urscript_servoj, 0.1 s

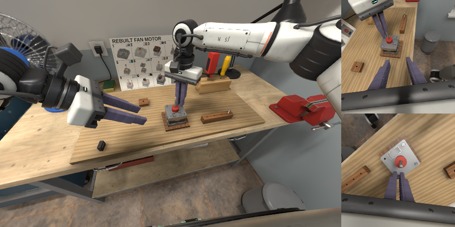R joints 105 20 -101 75 -74 88 -89, 534 -102 997, 0 0 -100, 62 78 0, 8. L joints 63 50 -44 129 -91 75 4, 408 60 1070, 27 -66 -71, -93 -38 0, 47. Torso joints 361. Base. Camera 150 -10 1331, 69 -9 -72, -12 -99 0
servoj([1.8375, 0.3516, -1.7699, 1.3040, -1.2979, 1.5391, -1.5460]) # right
rq_move(239) # right
servoj([1.0980, 0.8797, -0.7603, 2.2573, -1.5939, 1.3058, 0.0713]) # left
rq_move(161) # left
set_torso([0.361])
set_base([0.000, 0.000, 0.0000])

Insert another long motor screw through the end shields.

servoj([1.8378, 0.3516, -1.7699, 1.3032, -1.2994, 1.5383, -1.5464]) # right
rq_move(205) # right
set_base([0.000, 0.000, -0.0003])
